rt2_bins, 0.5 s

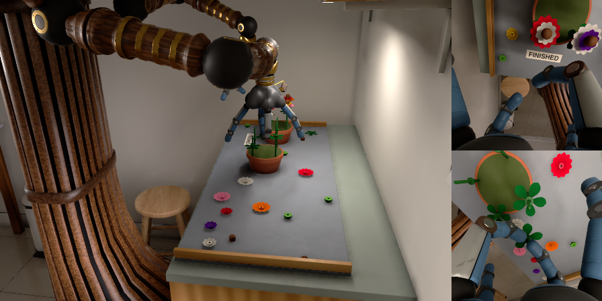R 565 50 1012, 0 -1 -100, 21 -98 1, 8, tips 0 -14 162, 122 0 174, 0 13 162, -122 0 175. L 469 479 1033, -1 -1 -100, 79 -61 0, 31, tips 0 26 163, 146 0 157, 0 -25 163, -146 0 157. Base. Camera 631 -1174 1511, -15 90 -41, 99 14 -3

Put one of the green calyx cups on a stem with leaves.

0 101 212 135 127 127 163 255 128 128 128 128 128 128 128 128 128 128 128 128 123 175 100 128 127 200 214 128 128 128 128 128 128 128 128 128 128 128 128 128 128 128
